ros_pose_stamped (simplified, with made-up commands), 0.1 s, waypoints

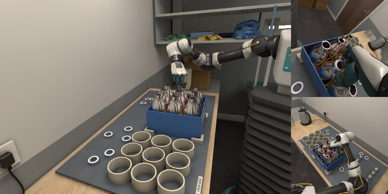R 408 -365 1102, 0 0 -100, 36 93 0, 21, tips 16 22 107, 17 72 107, 6 43 72, -10 41 64, -22 39 58. Base. Camera 1008 361 1409, -43 -83 -36, -88 47 -5
pose: {position: {x: 0.4079, y: -0.3645, z: 1.1021}, orientation: {x: -0.185, y: -0.983, z: 0.002, w: 0.000}}
gripper: {position: 0.0209}
thumb: {thumb_x: 0.0159, thumb_y: 0.0219, thumb_z: 0.1066}
index: {index_x: 0.0168, index_y: 0.0720, index_z: 0.1073}
middle: {middle_x: 0.0061, middle_y: 0.0435, middle_z: 0.0719}
ring: {ring_x: -0.0100, ring_y: 0.0407, ring_z: 0.0644}
little: {little_x: -0.0215, little_y: 0.0391, little_z: 0.0576}
base: {forward: 0.0000, left: 0.0000, turn_left: 0.000}

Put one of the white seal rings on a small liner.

pose: {position: {x: 0.4080, y: -0.3648, z: 1.1003}, orientation: {x: -0.185, y: -0.983, z: -0.002, w: -0.003}}
gripper: {position: 0.0203}
thumb: {thumb_x: 0.0160, thumb_y: 0.0228, thumb_z: 0.1063}
index: {index_x: 0.0169, index_y: 0.0720, index_z: 0.1071}
middle: {middle_x: 0.0061, middle_y: 0.0435, middle_z: 0.0713}
ring: {ring_x: -0.0102, ring_y: 0.0408, ring_z: 0.0637}
little: {little_x: -0.0212, little_y: 0.0391, little_z: 0.0575}
base: {forward: 0.0000, left: 0.0003, turn_left: 0.000}
